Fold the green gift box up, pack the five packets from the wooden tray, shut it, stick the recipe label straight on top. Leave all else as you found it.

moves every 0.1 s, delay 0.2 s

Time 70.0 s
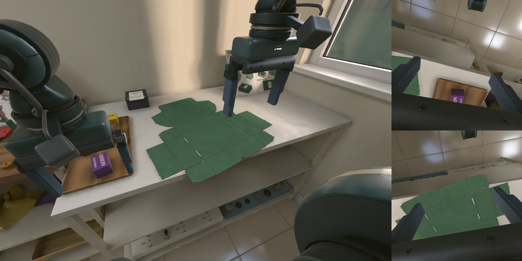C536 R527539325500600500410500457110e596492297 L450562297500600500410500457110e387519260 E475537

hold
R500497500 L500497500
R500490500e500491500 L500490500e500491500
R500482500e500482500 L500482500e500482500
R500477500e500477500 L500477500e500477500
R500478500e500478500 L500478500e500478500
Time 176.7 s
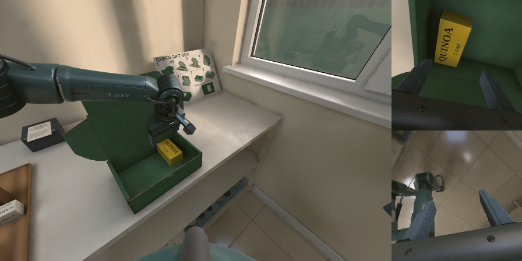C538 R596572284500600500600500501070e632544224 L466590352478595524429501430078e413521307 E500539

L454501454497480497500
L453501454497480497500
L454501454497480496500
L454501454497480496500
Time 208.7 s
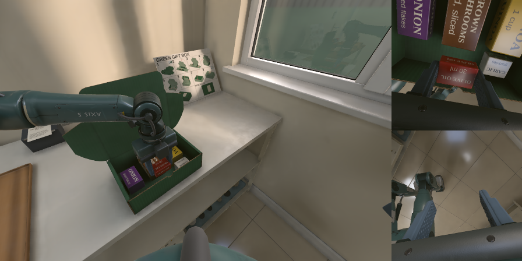C538 R596572284500600500600500501070e632544224 L470605330500600499576501565054e402536304 E500539

L500518500
hold
hold
hold
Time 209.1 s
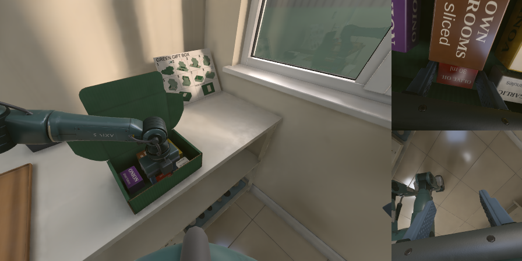C538 R596572284500600500600500501070e632544224 L470617330500600500576500565064e403540305 E500539

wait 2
L500477501
L500454501
L500443500
L496446497500501500497
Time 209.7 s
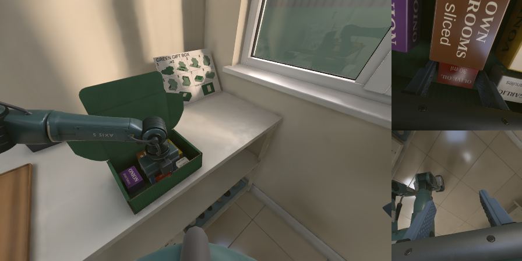C538 R596572284500600500600500501070e632544224 L470610330500600500576500565064e402536304 E500539

L483453490499506500500e482477485
L468461482499512500497e470481475
L456470476500516500500
L450477472500519500497
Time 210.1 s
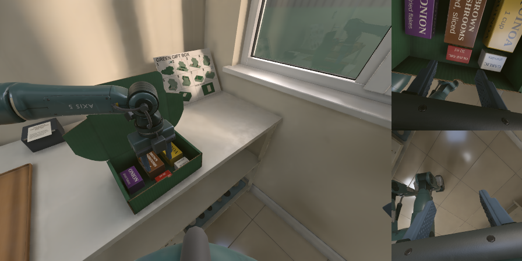C538 R596572284500600500600500501070e632544224 L467591328500600500578500562061e398528300 E500539

L447481470500520501500
L446481470499520501497
L446481470499520501500
L446481470499520500497
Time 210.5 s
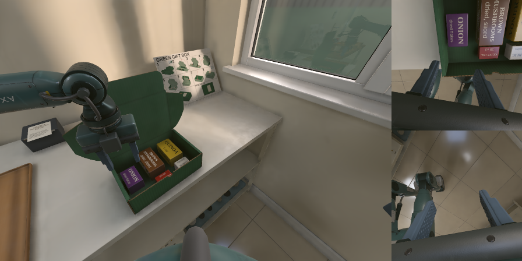C538 R596572284500600500600500501070e632544224 L444578315500600501593500537052e376527277 E500539

L446481470500520500500
L450483472500518501497
L469489482499511501500
L489496494
